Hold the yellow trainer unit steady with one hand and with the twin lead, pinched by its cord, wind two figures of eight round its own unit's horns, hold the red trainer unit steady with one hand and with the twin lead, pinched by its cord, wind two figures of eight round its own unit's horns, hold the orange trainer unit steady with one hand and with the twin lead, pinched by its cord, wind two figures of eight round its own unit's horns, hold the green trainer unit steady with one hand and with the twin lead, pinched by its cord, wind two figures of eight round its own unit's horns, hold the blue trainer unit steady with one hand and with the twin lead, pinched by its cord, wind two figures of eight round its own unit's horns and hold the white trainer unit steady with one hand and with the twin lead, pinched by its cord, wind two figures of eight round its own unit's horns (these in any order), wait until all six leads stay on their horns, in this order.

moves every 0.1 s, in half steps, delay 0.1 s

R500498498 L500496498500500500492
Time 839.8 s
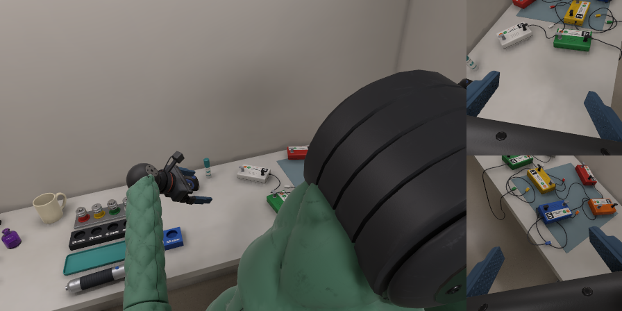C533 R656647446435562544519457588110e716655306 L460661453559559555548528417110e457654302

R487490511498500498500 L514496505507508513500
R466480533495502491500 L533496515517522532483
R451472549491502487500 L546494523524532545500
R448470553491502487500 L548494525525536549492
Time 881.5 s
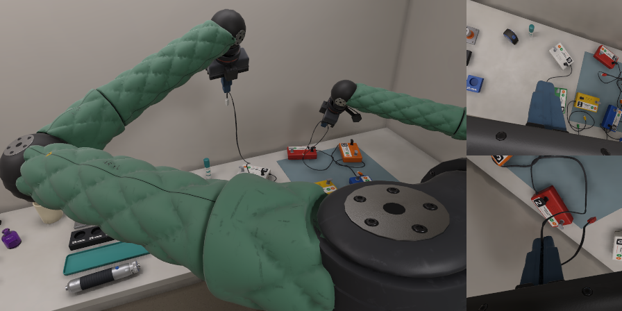C533 R575658537486582556458546422001e689627439 L486591478489588547595494532000e412573358

hold
hold
hold
hold
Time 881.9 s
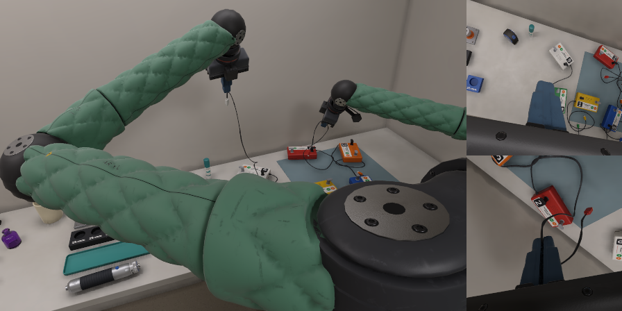C533 R575658537486582556458546422001e689627439 L486591478489588547595494532000e412573358

hold
hold
hold
hold
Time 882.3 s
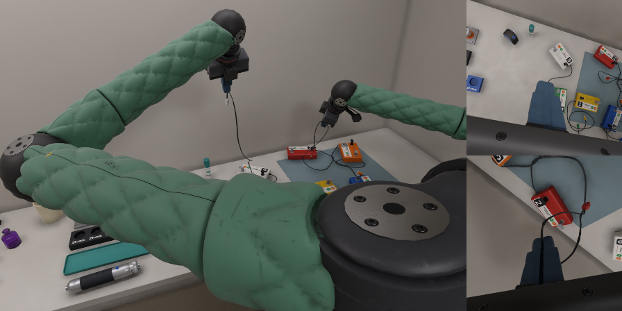C533 R575658537486582556458546422001e689627439 L486591478489588547595494532000e412573358

hold
hold
hold
hold
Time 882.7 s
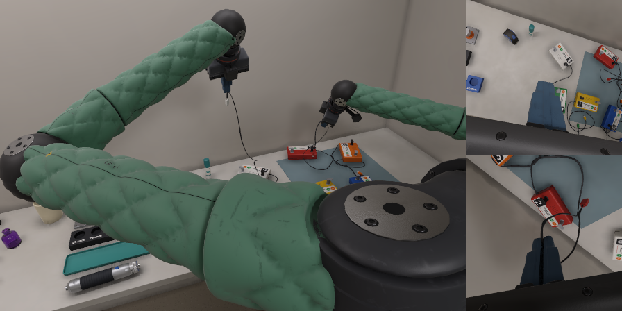C533 R575658537486582556458546422001e689627439 L486591478489588547595494532000e412573358

hold
hold
hold
hold
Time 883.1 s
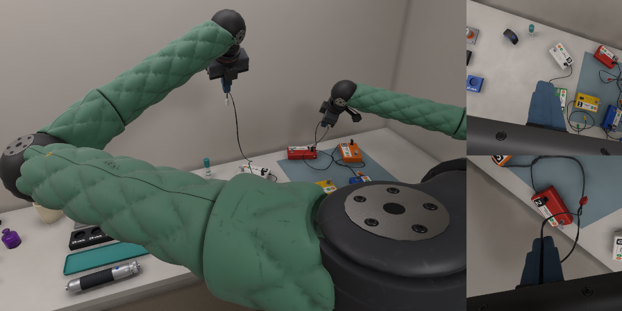C533 R575658537486582556458546422001e689627439 L486591478489588547595494532000e412573358

hold
hold
hold
hold
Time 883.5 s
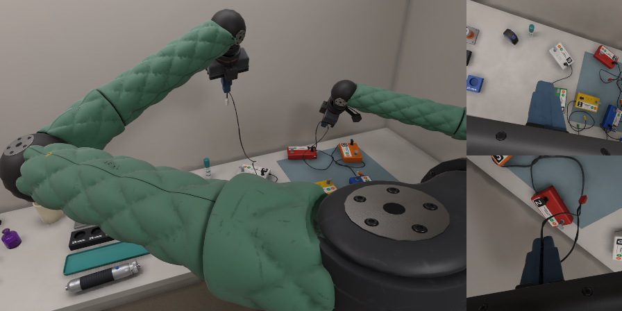C533 R575658537486582556458546422001e689627439 L486591478489588547595494532000e412573358

hold
hold
hold
hold
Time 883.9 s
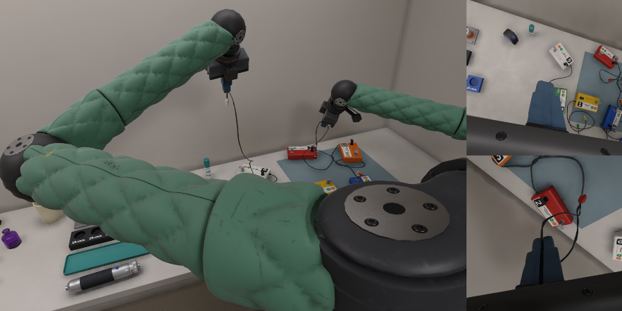C533 R575658537486582556458546422001e689627439 L486591478489588547595494532000e412573358

R518490466496506498500 L520464504
R531488433494510495500 L539434508
R522504426492508497500 L553420509
R501530434492504501500e492514495 L554426507e533466554
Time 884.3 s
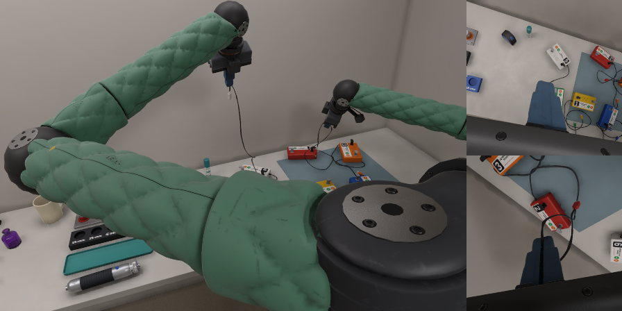C533 R578657531490583555456545423001e693627437 L489585479490588547595494532000e414570362

R477552451491500505500e481532490 L545438509
R459566466491498509500e467544487 L540450506
R449574473491496511500e457548488 L534460505
R448568477495496510500e457540490 L526466503
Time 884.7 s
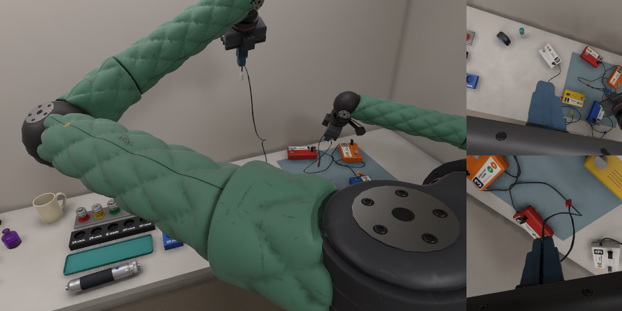C533 R575665521488586550454540421001e692633434 L498573480489588547595495532000e419564371

R448570477495496508500e455538489 L518476500
R448568479495496508500e448536493 L512484497
R446568478495496506500
R446570480496496504500
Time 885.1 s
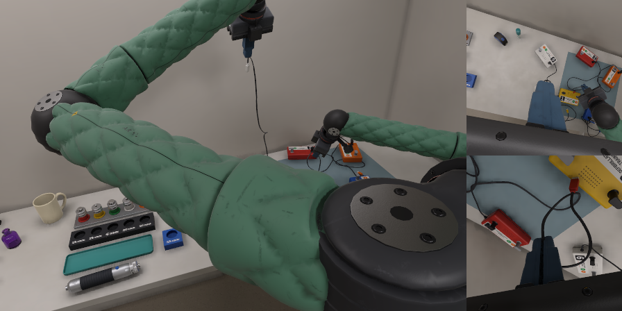C533 R562682516481587545454532418001e685640431 L503568482489588547595495532000e422561374

R448568483496496504500
R448568483495494506500
R451564483495494506500
R453560483495496506500
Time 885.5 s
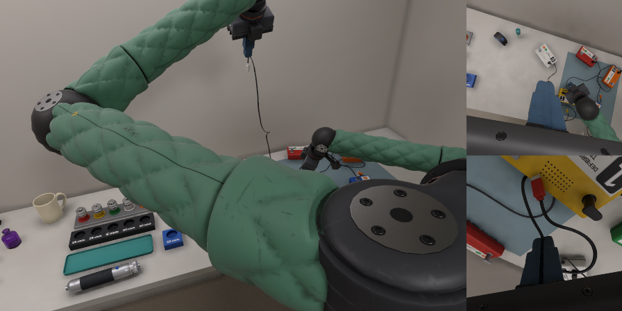C533 R551697513477588541455528415001e676647429 L503568482489588547595494532000e422561374

R459552484498496504500 L504496496
R469542487498498502539
R483520492
R496504498500500502500
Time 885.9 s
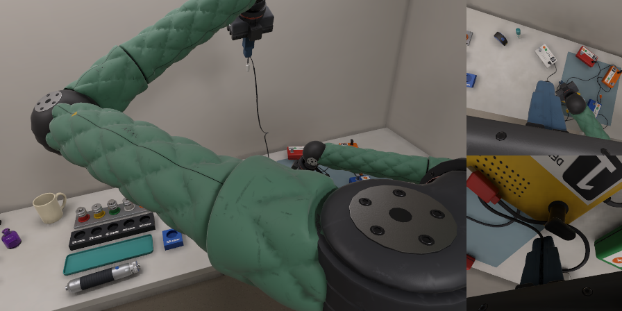C533 R542708510473588539457525413001e667652427 L503568481489588547595494532000e422561374

hold
hold
hold
R502492500500500500505
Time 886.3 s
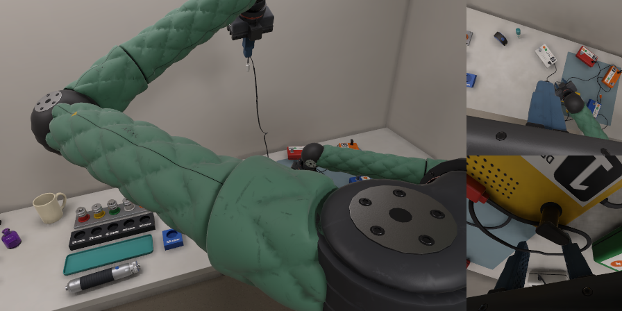C533 R541710510473588538457524413040e667653427 L503568481489588547595494532000e422561374

R503468506
R506440517500500500509e493472525
R505424531498500500500
R500426542492498499512
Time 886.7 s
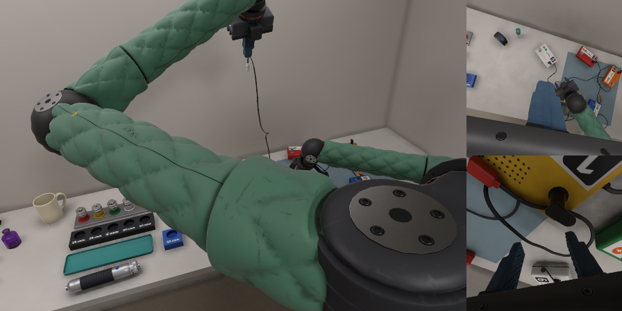C533 R541704512473588538457524413054e668650429 L503568481489588547595494532000e422561374

R486440557486498501500
R477456570482498502513
R470470575480496502500
R468470575478496502511
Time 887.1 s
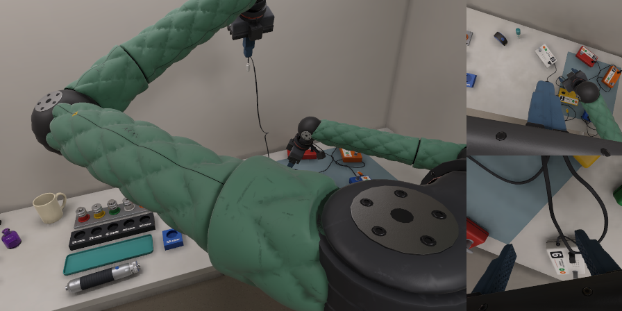C533 R539692524472591530458516411079e660642436 L503568481489588547595494532000e422561374

R459472568480498502500 L502496496
R451480551484498500505
R431490523490498501500
R420502494496500500504
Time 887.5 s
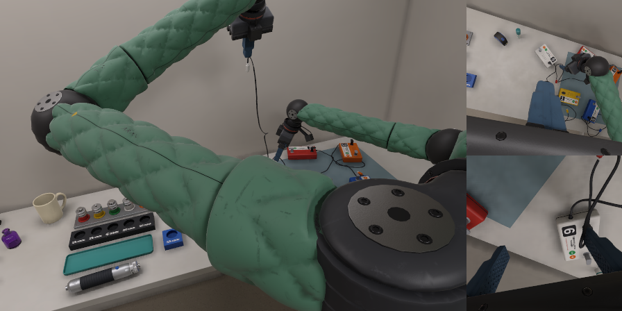C533 R531689537470594516460503408095e640632443 L503568482489588547595494532000e422561374

R414510477500500500500
R414508475502500500503
R422508478e399474488
R432506479
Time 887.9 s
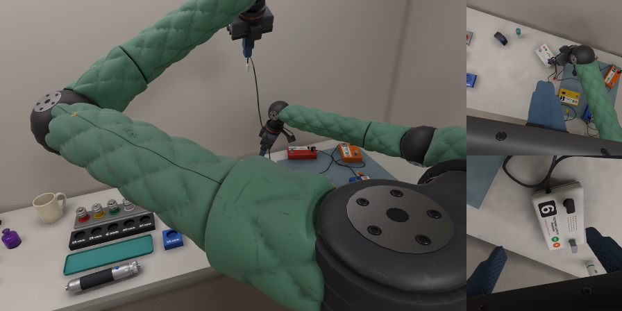C533 R512690536470595513461500408102e622630442 L503568481489588547595494532000e422561374

R461502486
hold
hold
R504494498
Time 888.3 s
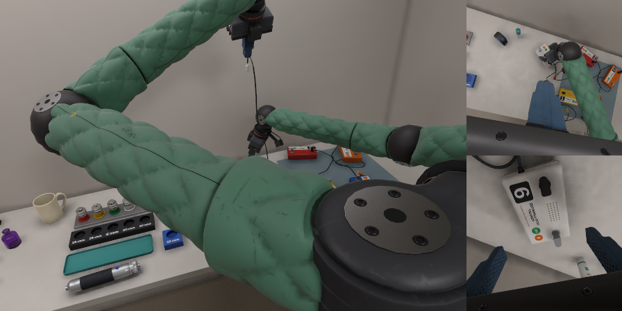C533 R502692534470595513460500408102e614628441 L503568481489588547595494532000e422561375

hold
hold
R502496498
hold
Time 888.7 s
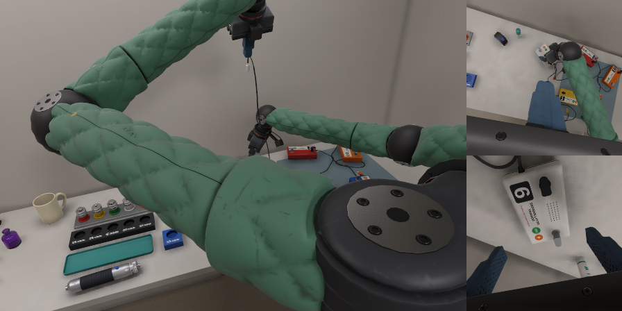C533 R502691534470595513461500408102e614627441 L503568481489588547595494532000e422561374

hold
R501528494497500492500
R497562490493498485500
R495570487495498489500
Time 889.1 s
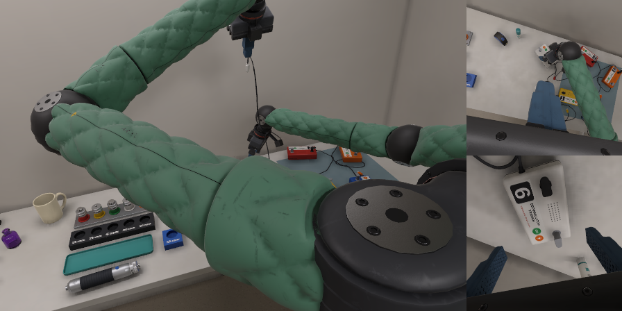C533 R502694534472595512461500408102e611627441 L503568481489588547595494532000e422561374

R503558492498500496500 L500498498
R509546495500500498500
R507530495 L506496499
R507512495
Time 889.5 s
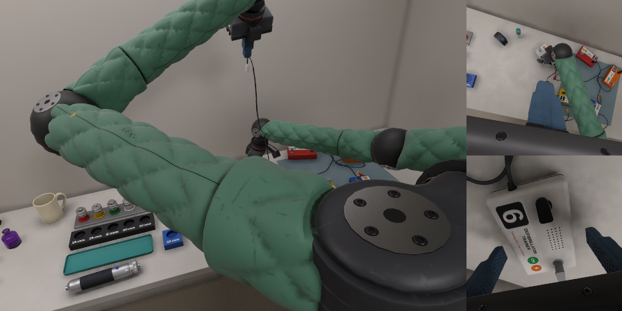C533 R501708533477597509461500408102e601627437 L503568481489588547595494532000e422561374

hold
R504492496 L504496496
R502494496500500500466 L502496496
hold
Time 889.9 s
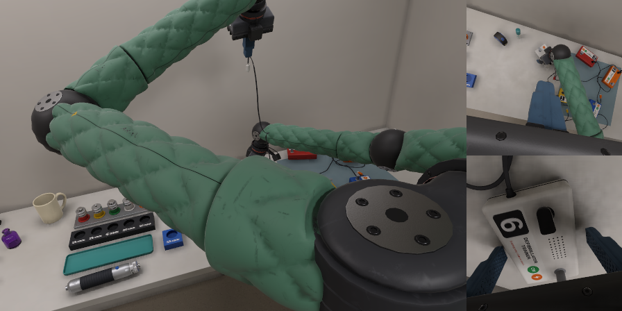C533 R502710533477597510462500408102e600627436 L503568481489588547595494532000e422561375

R505492494
hold
hold
hold
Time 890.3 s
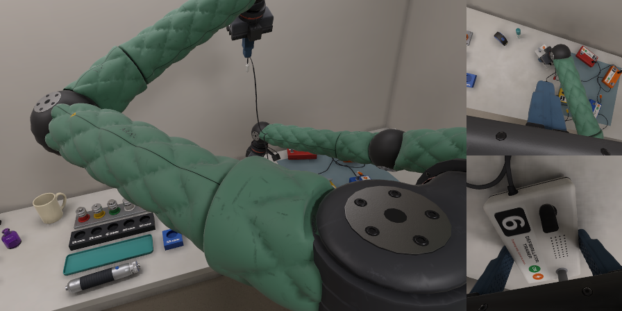C533 R501711533478597510462500408079e599627436 L503568481489588547595494532000e422561374

hold
hold
hold
hold
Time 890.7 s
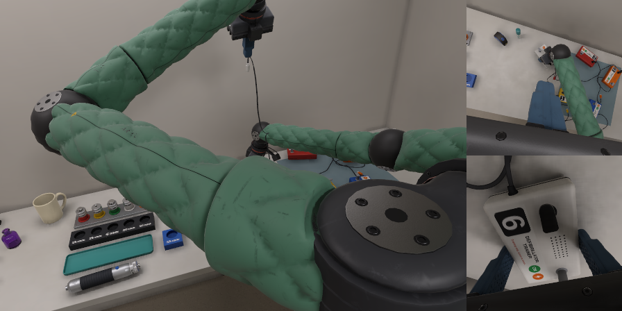C533 R501710533478597509462500408079e599627436 L503568481489588547595494532000e422561374

R504460496
R501430492500502502500 L501496494
R490428465500512500500 L486490478
R475448429500522500500e512510499 L466484462500498502500
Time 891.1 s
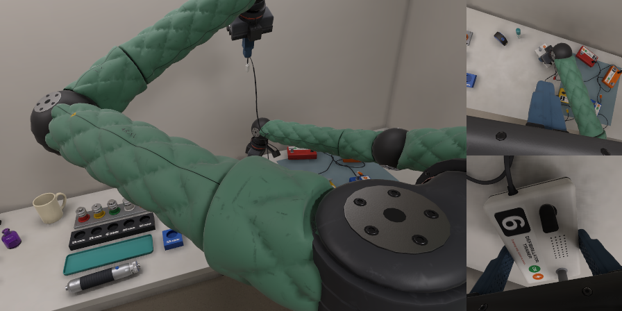C533 R501704533477597510461500408079e604627438 L503568481489588547595494532000e422561374

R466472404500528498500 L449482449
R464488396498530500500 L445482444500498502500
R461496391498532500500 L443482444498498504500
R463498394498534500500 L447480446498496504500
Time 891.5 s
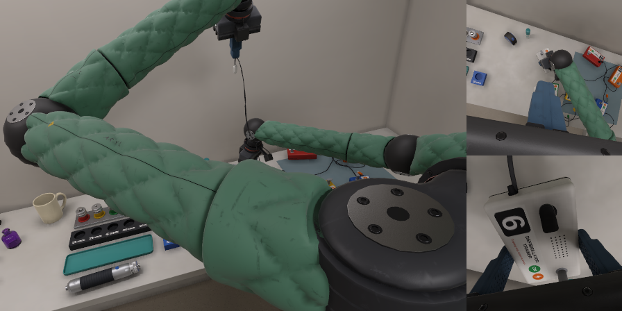C533 R494698515480597514444501417079e612634437 L493565472488587547594495533000e415560364

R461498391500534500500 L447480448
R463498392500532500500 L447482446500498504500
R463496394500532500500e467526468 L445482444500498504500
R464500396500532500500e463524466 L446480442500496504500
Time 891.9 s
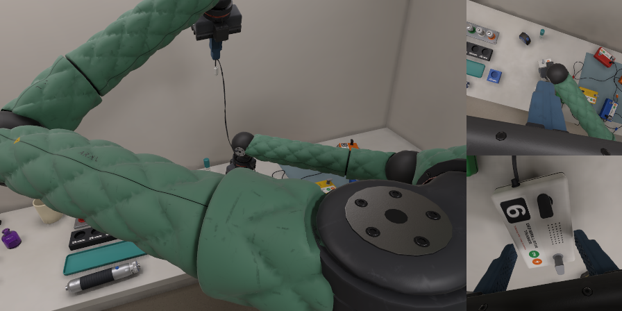C533 R486698493484597518426501433068e611643430 L480562461485587546594498535000e408560351

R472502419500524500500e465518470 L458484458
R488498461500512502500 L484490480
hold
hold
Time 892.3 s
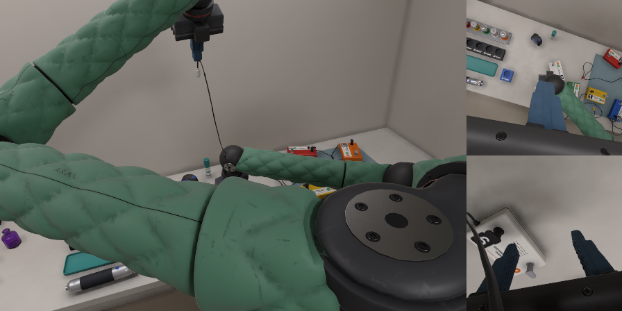C533 R479698477487597521415501447068e608648425 L471559452483587546593499536000e404559342

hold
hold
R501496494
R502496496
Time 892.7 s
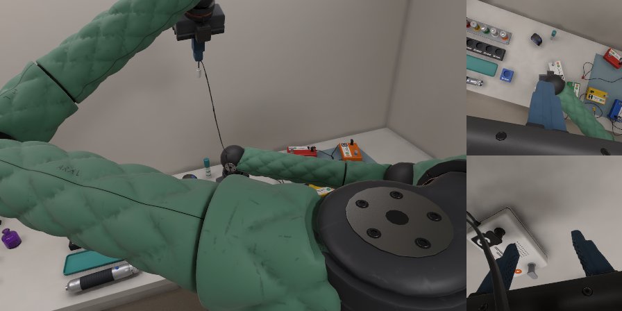C533 R480698478487597521415500447068e608648425 L472559453483587546593500536000e404559342

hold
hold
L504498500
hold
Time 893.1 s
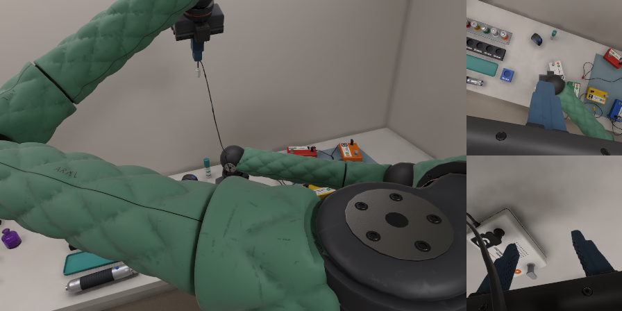C533 R480698477487597521415500447068e608648425 L471559453483587546593499536000e404559342

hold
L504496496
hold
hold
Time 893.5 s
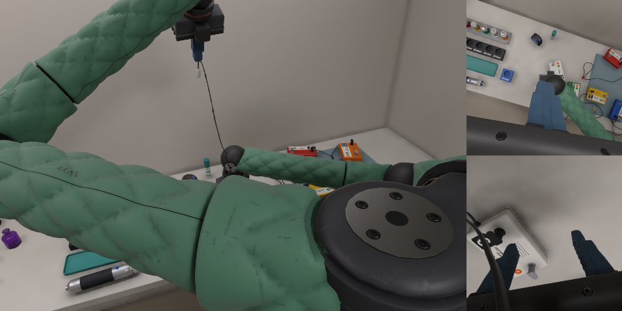C533 R480698478487597521415500447068e608648425 L471559453483587546593499536000e404559342

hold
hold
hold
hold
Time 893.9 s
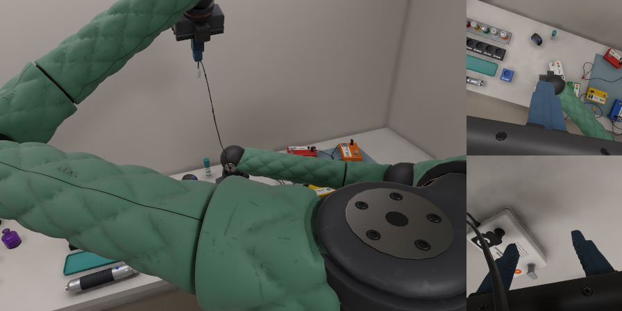C533 R480698477487597521415500447068e608648425 L471559453483587546593499536000e404559342

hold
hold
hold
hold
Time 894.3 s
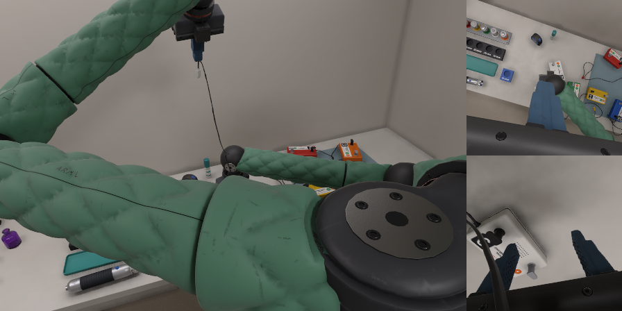C533 R480698477487597521415500447068e608648425 L471559453483587546593499536000e404559342

hold
R517480530502488502534
R532470560506474505500
R540482577507468507500
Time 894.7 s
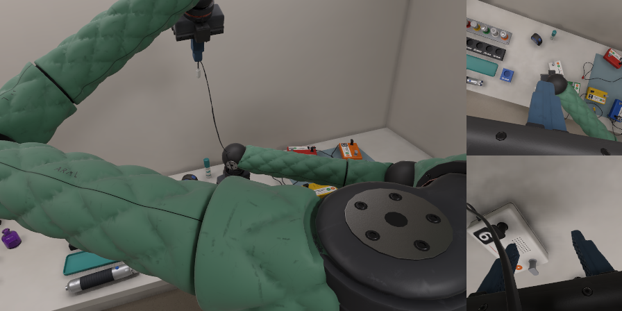C533 R482696482485597521418500442068e609647426 L471559453483587546593499536000e404559342

R535510568505470507500
R524542545504480502500 L504496498
R512564519
R502562502502498500500 L500496496
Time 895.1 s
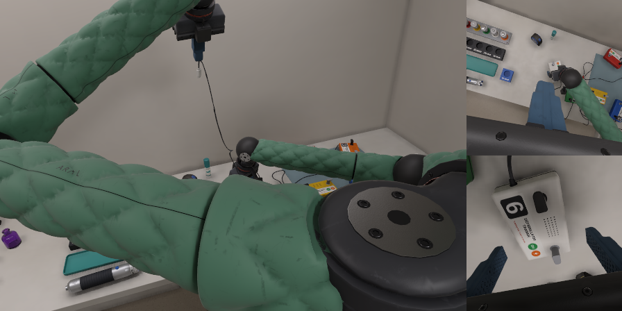C533 R488701493479596521430500428102e616645430 L472559453483587546593500536000e404559341

R502546500
R502522498
hold
R504496498
